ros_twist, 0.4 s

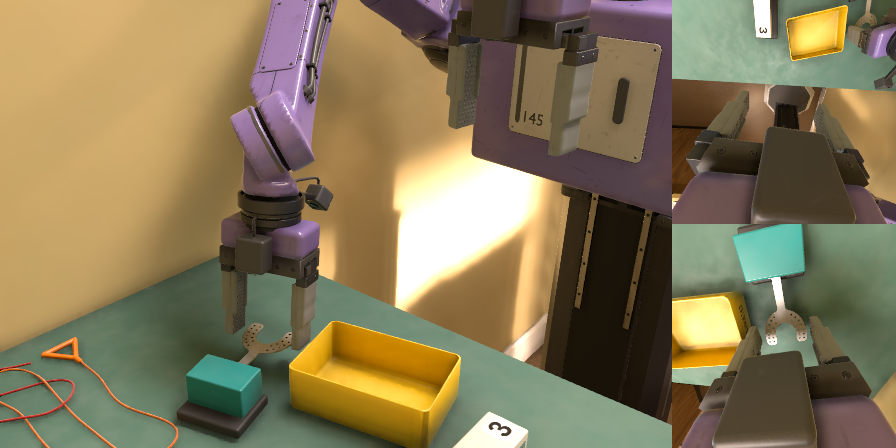R 588 -70 47, 13 6 -99, 44 -90 0, 70. L 459 126 294, 0 0 -100, 0 -100 0, 94. Camera 955 462 463, -60 -68 -41, -75 66 0

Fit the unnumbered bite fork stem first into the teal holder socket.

right_twist: {linear: {x: 0.000, y: -0.002, z: 0.127}, angular: {x: 0.00, y: 0.00, z: 0.00}}
right_gripper: {position: 0.070}
left_twist: {linear: {x: 0.000, y: 0.000, z: 0.000}, angular: {x: 0.00, y: 0.00, z: 0.00}}
left_gripper: {position: 0.094}
